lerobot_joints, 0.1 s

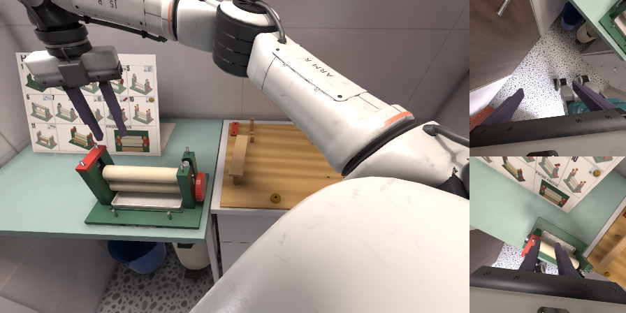R joints 104 18 -90 54 -82 102 66, 589 -160 1062, 0 0 -100, -49 -87 0, 38. L joints -12 129 43 110 135 -97 42, 335 286 1176, 0 0 -100, 0 -100 0, 128. Torso joints 359. Base. Head -48 42. Camera 126 -62 1335, 50 -55 -67, -74 -67 0
{"right_j1.pos": 104.3, "right_j2.pos": 18.0, "right_j3.pos": -90.1, "right_j4.pos": 53.7, "right_j5.pos": -81.6, "right_j6.pos": 101.6, "right_j7.pos": 65.6, "right_grip.pos": 30, "left_j1.pos": -11.8, "left_j2.pos": 128.9, "left_j3.pos": 42.6, "left_j4.pos": 110.0, "left_j5.pos": 135.1, "left_j6.pos": -97.5, "left_j7.pos": 42.2, "left_grip.pos": 100, "t1.pos": 359.2, "forward.pos": 0.0, "left.pos": 0.0, "turn_left.pos": 0.0, "pan.pos": -47.6, "tilt.pos": 42.0}

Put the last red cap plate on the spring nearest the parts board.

{"right_j1.pos": 104.2, "right_j2.pos": 25.2, "right_j3.pos": -89.5, "right_j4.pos": 58.1, "right_j5.pos": -82.6, "right_j6.pos": 102.3, "right_j7.pos": 43.8, "right_grip.pos": 30, "left_j1.pos": -11.8, "left_j2.pos": 128.9, "left_j3.pos": 42.6, "left_j4.pos": 110.0, "left_j5.pos": 135.1, "left_j6.pos": -97.5, "left_j7.pos": 42.2, "left_grip.pos": 100, "t1.pos": 359.2, "forward.pos": 0.0, "left.pos": 0.0, "turn_left.pos": 0.0, "pan.pos": -47.6, "tilt.pos": 42.0}
